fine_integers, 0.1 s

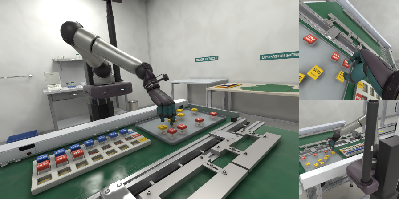R 624 46 68, 0 0 -100, 100 1 0, 21, tips 15 21 124, 15 72 125, 7 43 74, -10 40 66, -22 39 60. Base. Camera 1067 -345 286, -80 56 -21, 59 81 -8
62362,4636,6806,-22083,-22331,-31,2135,1503,2149,12446,1486,7232,12529,651,4336,7413,-1021,4007,6560,-2173,3939,5969,0,0,0

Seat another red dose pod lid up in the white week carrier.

63691,12100,6614,-22090,-22347,-57,2115,1489,2157,12447,1479,7207,12524,647,4349,7437,-1023,4010,6575,-2148,3941,5972,-12,1,1
